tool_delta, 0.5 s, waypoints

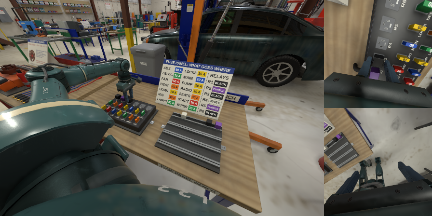R 395 44 44, 0 100 0, 73 0 -68, 110. L -208 403 581, -1 100 0, -42 0 -91, 37. Base. Head 43 40. Camera 484, 0 64 77, 100 0 0

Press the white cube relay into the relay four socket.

R500500500 L550495479500501500504 B499500500 E499500
